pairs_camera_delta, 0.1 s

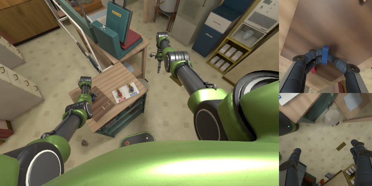R 164 -256 961, -1 35 94, -3 -94 34, 126, tips 0 -75 146, 12 74 147, -12 74 147. L -448 54 1002, -11 35 93, -19 91 -37, 7, tips 0 11 144, 12 -13 147, -12 -13 147. Base. Camera 956, 0 -44 -90

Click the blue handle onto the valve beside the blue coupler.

R: position x=+0 y=+0 z=+0 | L: position x=+12 y=-12 z=-14 rotation rx=-0.3 ry=+1.7 rz=+2.8 grip=-7 thumb thumb_x=+0 thumb_y=-33 thumb_z=-22 index index_x=+0 index_y=+30 index_z=-17 middle middle_x=+0 middle_y=+30 middle_z=-17 | base forward=+0 left=+0 turn_left=+0.0
